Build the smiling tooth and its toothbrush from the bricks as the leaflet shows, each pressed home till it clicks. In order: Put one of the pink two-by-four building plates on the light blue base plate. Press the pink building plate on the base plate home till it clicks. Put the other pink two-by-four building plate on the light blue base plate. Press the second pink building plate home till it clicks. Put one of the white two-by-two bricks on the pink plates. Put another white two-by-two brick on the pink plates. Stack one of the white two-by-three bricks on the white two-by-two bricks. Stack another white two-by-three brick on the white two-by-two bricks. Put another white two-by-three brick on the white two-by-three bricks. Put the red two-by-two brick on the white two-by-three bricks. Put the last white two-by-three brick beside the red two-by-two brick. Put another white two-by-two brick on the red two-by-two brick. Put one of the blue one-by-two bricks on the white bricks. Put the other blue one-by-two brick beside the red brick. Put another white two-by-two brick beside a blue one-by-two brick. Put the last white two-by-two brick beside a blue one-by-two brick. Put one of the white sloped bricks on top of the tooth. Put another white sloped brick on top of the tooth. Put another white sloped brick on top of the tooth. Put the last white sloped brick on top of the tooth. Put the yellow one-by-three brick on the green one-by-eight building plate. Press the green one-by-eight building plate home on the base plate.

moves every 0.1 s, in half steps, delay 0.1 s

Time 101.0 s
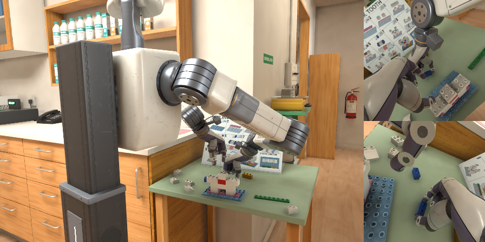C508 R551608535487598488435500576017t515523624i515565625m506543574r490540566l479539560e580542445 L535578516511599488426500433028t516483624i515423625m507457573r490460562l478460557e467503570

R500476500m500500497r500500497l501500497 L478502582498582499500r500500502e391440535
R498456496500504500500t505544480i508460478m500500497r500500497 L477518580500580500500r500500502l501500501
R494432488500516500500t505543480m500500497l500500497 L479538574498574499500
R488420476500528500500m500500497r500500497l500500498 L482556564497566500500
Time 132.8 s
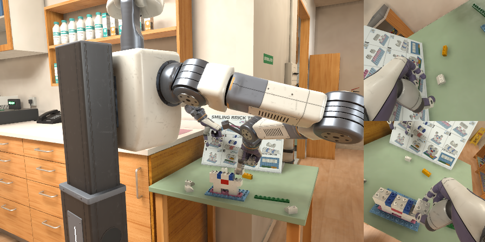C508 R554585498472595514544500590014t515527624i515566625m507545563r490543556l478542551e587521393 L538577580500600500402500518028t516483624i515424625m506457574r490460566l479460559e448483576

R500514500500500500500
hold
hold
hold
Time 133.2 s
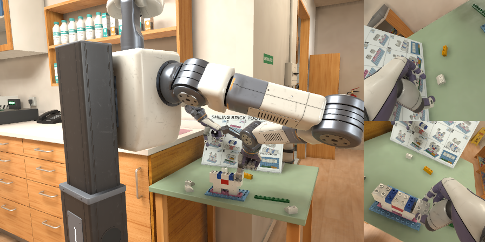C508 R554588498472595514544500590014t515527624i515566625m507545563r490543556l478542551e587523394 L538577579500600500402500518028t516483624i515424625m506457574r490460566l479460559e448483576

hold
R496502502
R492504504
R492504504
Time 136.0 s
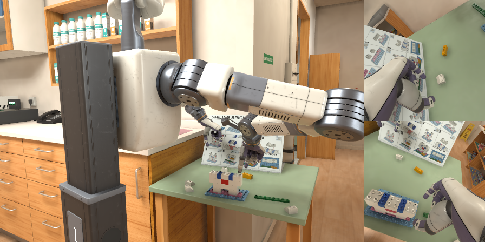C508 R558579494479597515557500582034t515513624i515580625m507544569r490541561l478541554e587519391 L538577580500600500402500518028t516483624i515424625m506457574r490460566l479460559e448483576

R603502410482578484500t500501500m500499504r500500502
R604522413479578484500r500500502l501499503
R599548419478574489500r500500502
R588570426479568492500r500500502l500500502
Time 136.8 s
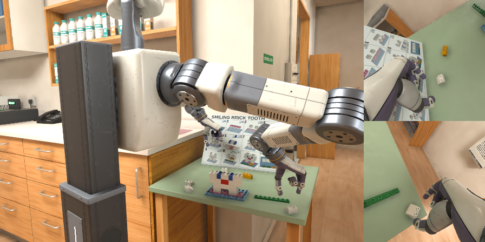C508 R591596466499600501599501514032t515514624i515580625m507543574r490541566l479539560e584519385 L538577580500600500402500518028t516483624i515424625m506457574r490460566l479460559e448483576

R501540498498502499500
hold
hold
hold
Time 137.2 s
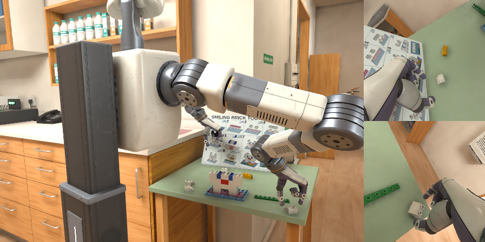C508 R591603466500600500599500512032t515514624i515580625m507543574r490540566l479539560e585523388 L538577580500600500402500518028t516483624i515424625m506457574r490460566l479460559e448483576

R500516500t500505500i500495500
R500528500
R500532500i500495500
R502520501t500504500i500494500
R500512500i500494500
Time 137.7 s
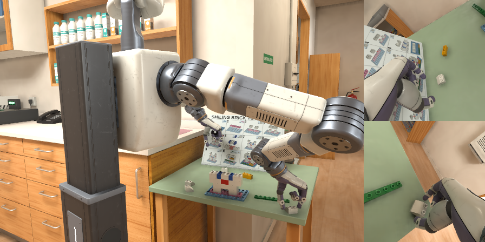C508 R591607466500600500599500512026t515519624i515575626m507543574r490540566l479539560e584525389 L538577580500600500402500518028t516483624i515424625m506457574r490460566l479460559e448483576

Rt500503500i500494500
Rt500503500i500494500
Rt500504500i500494500
Ri500494500
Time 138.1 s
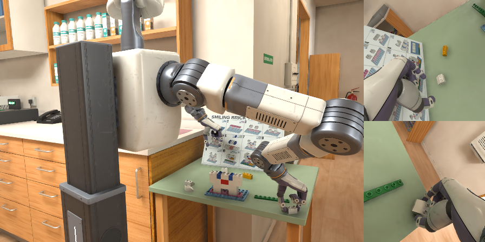C508 R591608466500600500599500512019t515522624i515568626m507543574r490540566l479539560e584525389 L538577580500600500402500518028t516483624i515424625m506457574r490460566l479460559e448483576

R500496500t500506499i501492498
R500476500t502524493i504476491m500500498r500500498l500501498
R496452505500498500500t504539484i507463481m500500497r500500497l501500497
R478428519500486500500t505544480i509460477m500500497
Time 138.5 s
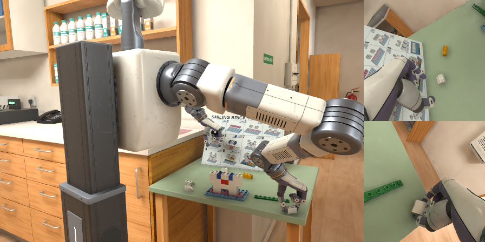C508 R591607466500600500599500512016t515523624i515565625m507543573r490540566l479539559e584525389 L538577580500600500402500518028t516483624i515424625m506457574r490460566l479460559e448483576

R453416535500472500500t505544479i509459476m500500497r500500497l501501497
R428414556500454500500m500500497r500500497l501500497
R409424571500444500500t505543480i509458476m500500497e515498534
R394438583500436500500t504541481m500500497r500500497l500500498e519508554
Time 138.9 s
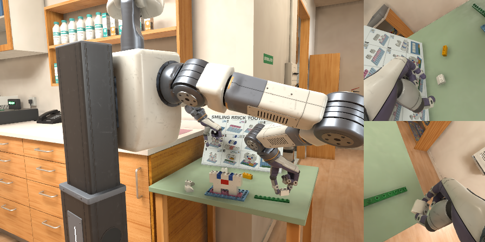C508 R584592472500600500596500528014t516526624i515565625m507543569r490540562l479540555e585521388 L538577580500600500402500518028t516483624i515424625m506457574r490460566l479460559e448483576

R391448588500432500500e521514568
R387460590500428500500m500500497r500501497l500500498e517522580
R388468588499430502500e515524589
R396482582500436503500m500500497l500501498e509524587
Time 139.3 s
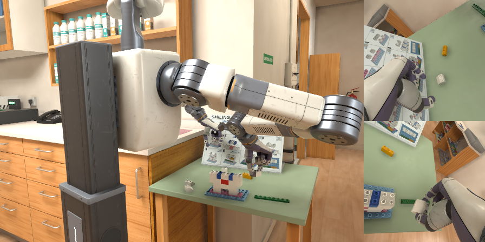C508 R563581488501600500575500566013t515526624i515566625m507544566r491540559l479540553e589524401 L538577580500600500402500518028t516483624i515424625m506457574r490460566l479460559e448483576

R410496570502444501500m500501498r499501498e502522580
R442518547502464501500
R474532521500482500500
R494528505m500501499r500502499l500501499
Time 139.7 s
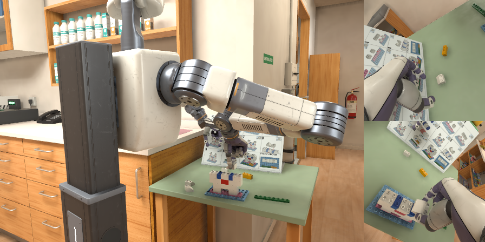C508 R546580501501600500546500589014t515526624i515566625m507544563r490541557l479541551e590528416 L538577580500600500402500518028t516483624i515424625m506457574r490460566l479460559e448483576

R500514500
hold
hold
hold
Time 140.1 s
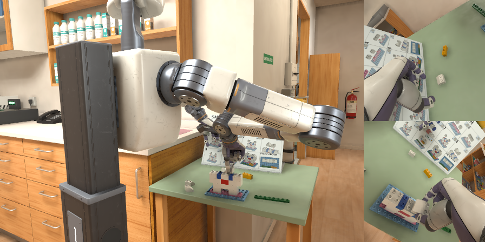C508 R545584502500600500544500590014t515526624i515566625m507545562r490543556l478542551e589530416 L538577580500600500402500518028t516483624i515424625m506457574r490460566l479460559e448483576

R501502498
R501504498502500501500
R500506500
R500506500
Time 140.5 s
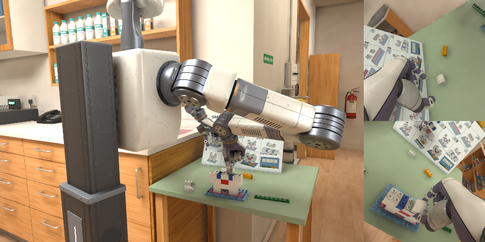C508 R545584502500600500544500590014t515526624i515566625m507545562r490543556l478542550e589530416 L538577580500600500402500518028t516483624i515424625m506457574r490460566l479460559e448483576

R500506500
R500508500
R500510500
R498514499
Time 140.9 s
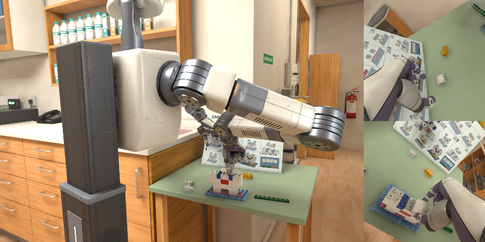C508 R545585502500600501544500590014t515526624i515566625m507545562r490543556l478542550e589531415 L538577580500600500402500518028t516483624i515424625m506457574r490460566l479460559e448483576

R500522500
R500528500
R500524500
R501520498t506542480
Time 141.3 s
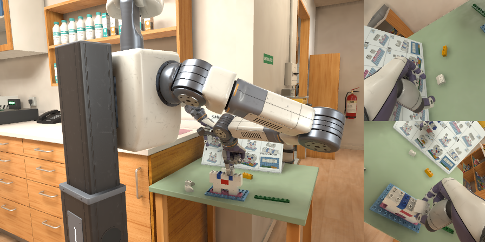C508 R545586502500600501544499590014t515526624i515566625m507545562r490543556l478542550e588532415 L537577579500600500402500518028t516483624i515424625m506457574r490460566l479460559e448483576

R500510500
R500502500
R500500500
hold
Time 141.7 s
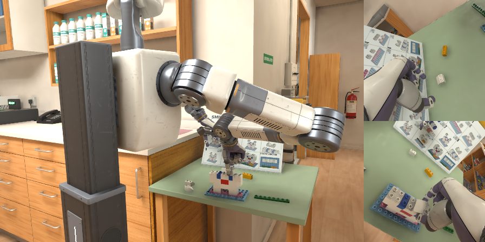C508 R545586502500600500544500590014t515527623i515566625m507545562r490543556l478542550e588532415 L538577580500600500402500518028t516483624i515424625m506457574r490460566l479460559e448483576

hold
R500500500t504532488i507465485
R500498500t501512497i502487497
Rt500499500i500501500
R500494500t500497500i500503500
R498478499t500496500i500505500
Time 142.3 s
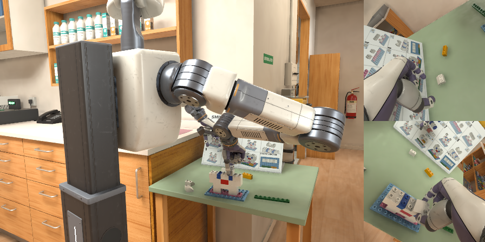C508 R545586502500600500544500590016t515525624i515567626m507545562r490543556l478542550e588532415 L538577580500600500402500518028t516483624i515424625m506457574r490460566l479460559e448483576

R492462504500496500500t500487500i500514500m500499505r500498504l500499503
R460466517500480500500t500489500m500498507r500499504e505488536
R424484531500464500500t500493500i500507499m499499508r500498507l501498506e499504564
R390508542500450500500m499500507l500499503e489522587
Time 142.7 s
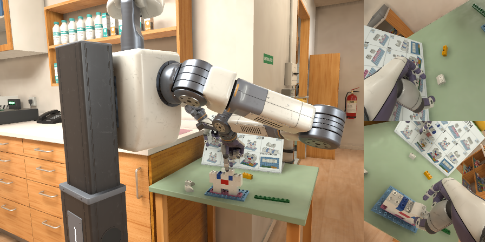C508 R543581503500600500540500592032t515515624i515579626m507544566r490541559l478541553e589530417 L538577579500600500402500518028t516483624i515424625m506457574r490460566l479460559e448483576

R378528546500444500500i500498500r500500504e478534596
R374546548500442500500t500501500m500500503r500500502l500500502e469540597
R382558544500446500500r500500502e462542589
R399570537500454500500e460542573
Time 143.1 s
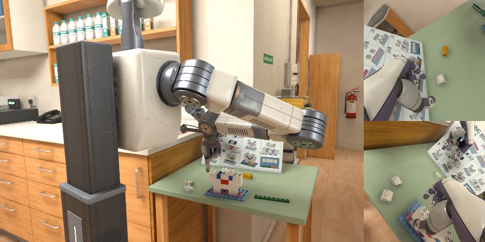C508 R521585511500600500506500600033t515514624i515579625m506544573r490541564l478540556e586535435 L538577580500600500402500518028t516483624i515424625m506457574r490460566l479461559e448483576

R423576529500464500500r500500502l500500502
R452572517500478500500
R478558509502490501500
R494536501l501500501
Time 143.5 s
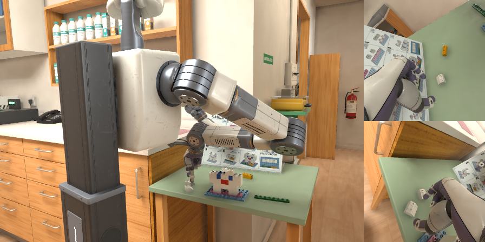C508 R505598517501600500481500598032t515514624i515579625m506544574r490541566l478540559e579543446 L538577580500600500402500518028t516483624i515424625m506457574r490460566l479460559e448483576

Rr500499500
R500504500500500500500
R500500500
hold
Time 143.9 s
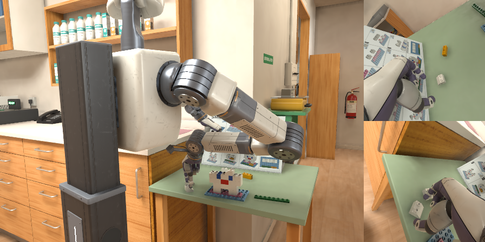C508 R504603517500600500480500598032t515514624i515579625m506544574r490540566l479539560e577545446 L538577580500600500402500518028t516483624i515424625m506457574r490460566l479460559e448483576

R500508500t500505501i500495500
R502522501
R500530500i500495500
R500526500t500505500i500494500
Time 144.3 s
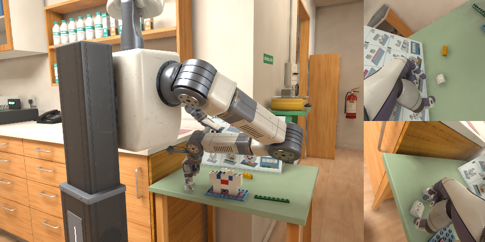C508 R504604517500600500480500598028t515517625i515576625m506544574r490540566l479539560e577546445 L538577580500600500402500518028t516483624i515424625m506457574r490460566l479460559e448483576

R500516500t500505500
R500508500t500505500i500494500
R500502500t500505500i500494500m500500501
Rt500505500i500494500
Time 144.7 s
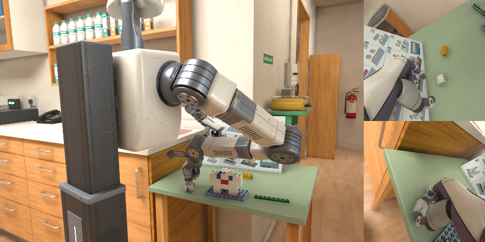C508 R504608517500600500479500598020t515523625i515570626m506544574r490540566l479539560e576548445 L538577580500600500402500518028t516483624i515424625m506457574r490460566l479460559e448483576

Rt500503500i500499500
Rt502517495i503483495m500500499r500501499l500500499
R500486500t504533487i506468486m500500497r500500497l500500497
R502464501t505544478i508457476e512478511
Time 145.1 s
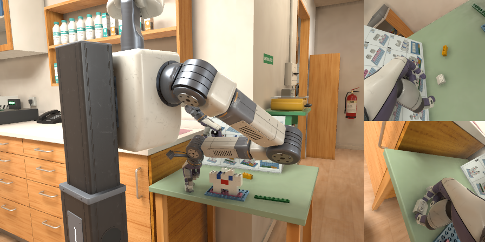C508 R504608517500600500480500598015t515526625i515567626m506543574r490540566l479540559e576548444 L538577580500600500402500518028t516483624i515424625m506457574r490460566l479460559e448483576

R511432498500506500500i508458477m500500497r500500497e521464508
R526404492499514502500t505543479i509457477m500500497r500500497l501501498e528454499
R549386482499528502500m500500497r500500497l501501498e533452483
R571380473500542500500t505541480i509455476m500500497r500500497l501501498e537448471
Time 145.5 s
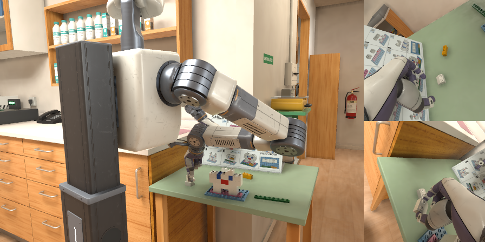C508 R507594517500600500485500599012t515529624i515568625m506544570r490540562l479540556e579542445 L538577580500600500402500518028t516483624i515424625m506457574r490460566l479460559e448483576

R592388464500554500500m500500497r500500497l500500498e537448455
R610402460498564499500e535450444
R610448460498564499500m500500497r500501497l500500498e525468436
R594508468498554499500
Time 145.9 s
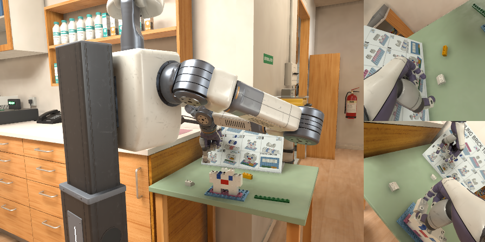C508 R525573510500600500522500598012t515529624i515568625m506544567r491540559l479540554e587532437 L538577580500600500402500518028t516483624i515424625m506457574r490460566l479461559e448483576

R562554477498538499500m500500497l500501498
R531564489
R510548497m500501498r499501499
R500524500
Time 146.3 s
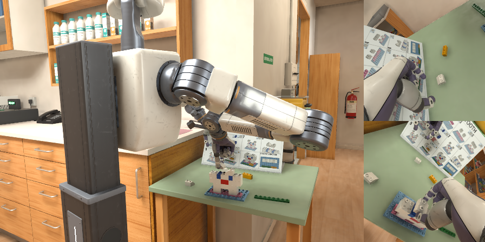C508 R536582506500600500542500591012t515529624i515568625m507544563r491541557l479541552e587534427 L538577580500600500402500518028t516483624i515424625m506457574r490460566l479460559e448483576

hold
Rr500502499
R500500500
hold
R501504498502500501500
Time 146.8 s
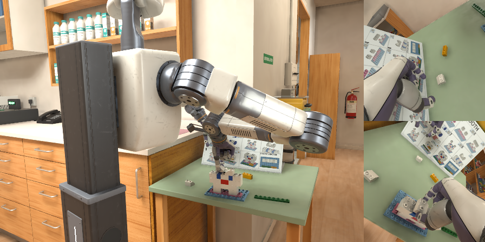C508 R536583506500600500542500591013t515529624i515568625m506545563r490543556l478541551e587535426 L538577580500600500402500518028t516483624i515424625m506457574r490460566l479461559e448483576

R502506497504498501500
R504506495
R505502496
R504502498
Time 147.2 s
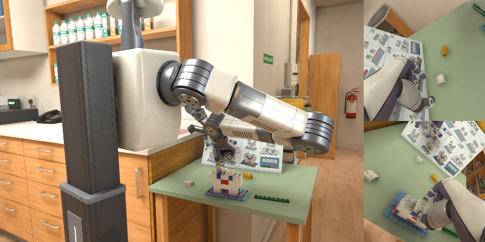C508 R536584506500600502541499591013t515529624i515568625m506545563r490543556l478541551e587535424 L538577580500600500402500518028t516483624i515424625m506457574r490460566l479460559e448483576

hold
R500504500
R500506500
R500510500
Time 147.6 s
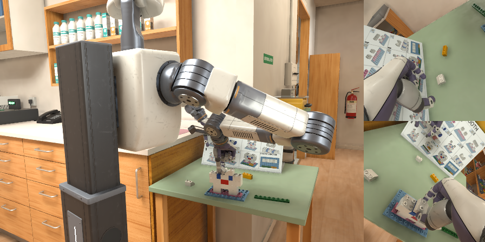C508 R537585505500600502541499591013t515529624i515568625m506545563r490543556l478541551e587535424 L538577580500600500402500518028t516483624i515424625m506457574r490460566l479460559e448483576

R500514500
R500522500
R500528500
hold
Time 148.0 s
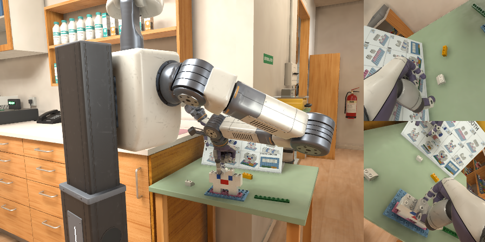C508 R537586506500600502541498591013t515528624i515568625m506545563r490543556l478541551e587536423 L537577579500600500402500518028t516483624i515424625m506457574r490460566l479460559e448483576

Rt506542479i509456477
R500510500
R500500500e504492505
R500498500
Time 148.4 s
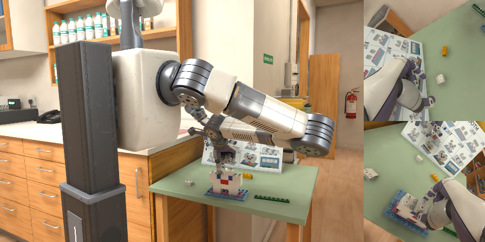C508 R537586505500600502541498591013t515529624i515569625m506545563r490543556l478541551e587536423 L537577579500600500402500518028t516483624i515424625m506457574r490460566l479460559e448483576

R500500500
hold
hold
hold
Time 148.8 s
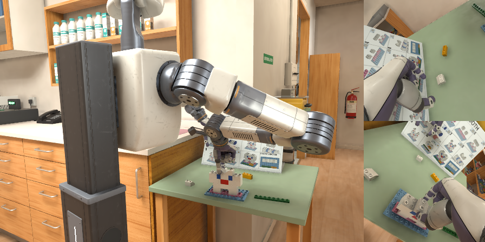C508 R537586505500600502541498591013t515529624i515569625m506545563r490543556l478541551e587535424 L538577580500600500402500518028t516483624i515424625m506457574r490460566l479460559e448483576

hold
R500498500t502525491i504473491
Rt500502500i500497500
Rt500498500i500502500
R500494500t500497500i500504500
R500476500t500490499i500509499m500499502r500499502l500499502
R498452503500496500500t500485500i501513500m500499506r500498504
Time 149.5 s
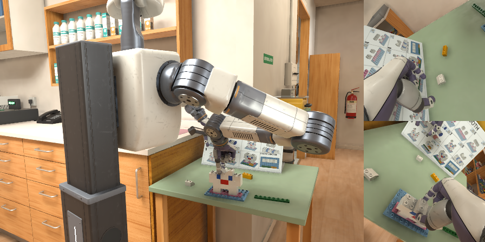C508 R537586505500600502541499591017t515526624i514571626m506545563r490543556l478541551e587535424 L538577580500600500402500518028t516483624i515424625m506457574r490460566l479461559e448483576

R482432517500478500500t500488500i500508500m500498507r500497505l500498505
R463432532500454500500t500495500i500502500m500499507r500499506l500499503
R444458551500432500500i500498500m500500506
R434492561498418499500t500501500r500500504l501500502e504472558
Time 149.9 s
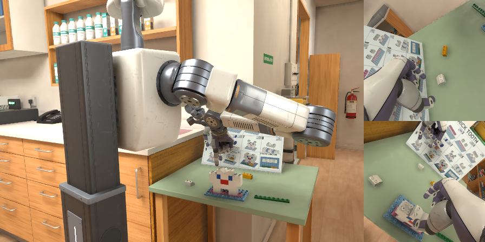C508 R533575508500600502529498596034t515513624i515581625m506543570r490540561l478539555e589530427 L538577580500600500402500518028t516483624i515424625m506457574r490460566l479460559e448483576

R428526566498412499500e497482568
R427546567500410500500r500500502
R427566567499408502500r500500502l500500502
R428578566499410502500m500500501
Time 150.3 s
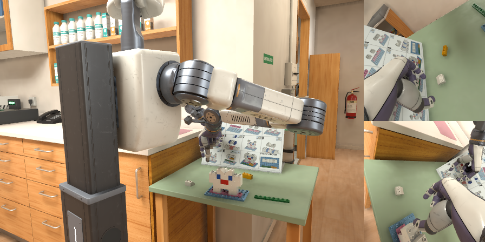C508 R520577520500600500473500596033t515514624i515580625m506543574r490540565l479539557e588526440 L538577580500600500402500518028t516483624i515424625m506457574r490460566l479460559e448483576

R435592559500418500500l500500502
R447598550502432501500
R466590532502456501500
R481574516502476501500
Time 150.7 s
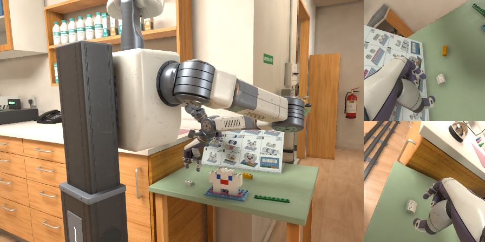C508 R508593531500600499427501569033t515514624i515580625m506543574r490540566l479539559e581527457 L538577580500600500402500518028t516483624i515424625m506457574r490460566l479461559e448483576

R495544504
hold
hold
hold
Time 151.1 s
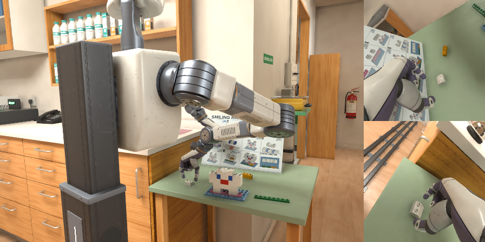C508 R505603533500600500421500561033t515514624i515580625m506543574r490540566l479539560e578532461 L538577580500600500402500518028t516483624i515424625m506457574r490460566l479460559e448483576

R500514500t500505500i500495500e496500505
R500528500
R500532500i500495500
R500522500t500504500i500495500
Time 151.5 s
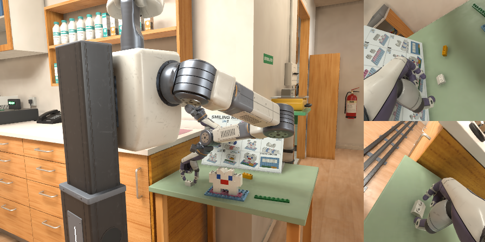C508 R505606533500600500421500561027t515518624i515576625m506543574r490540566l479539560e577532461 L538577580500600500402500518028t516483624i515424625m506457574r490460566l479460559e448483576

R500512500i500495500
R500504500t500503500i500495500
Rt500503500i500494500
Rt500504500i500494500
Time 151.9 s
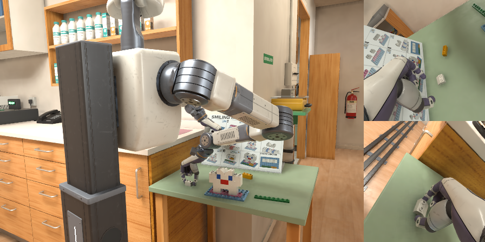C508 R505608533500600500421500561021t515521624i515570626m507543574r490540566l479539560e576534461 L538577580500600500402500518028t516483624i515424625m506457574r490460566l479460559e448483576

Ri500494500
R500496500t500501500i500497500
R500478500t501515497i502483495m500500498r500500498l500500499
R500454500t503532489i506469486m500500497r500500497l500500497
